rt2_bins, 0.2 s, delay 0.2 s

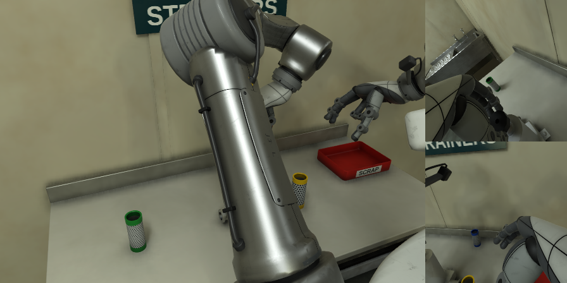R 454 -216 226, 17 58 -80, 96 -29 0, 83, tips 10 1 134, 25 100 136, 6 100 135, -11 43 71. L 520 -2 206, 1 0 -100, -22 -98 0, 32, tips 15 -26 134, 26 -74 135, 6 -74 136, -11 -47 60. Base. Camera -29 402 574, 77 -42 -47, -49 -87 -2

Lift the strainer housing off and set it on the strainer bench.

0 128 128 128 128 128 128 74 128 129 128 128 128 128 128 127 128 128 128 128 134 137 145 124 120 121 214 128 128 128 128 128 128 128 128 128 128 128 128 128 128 128
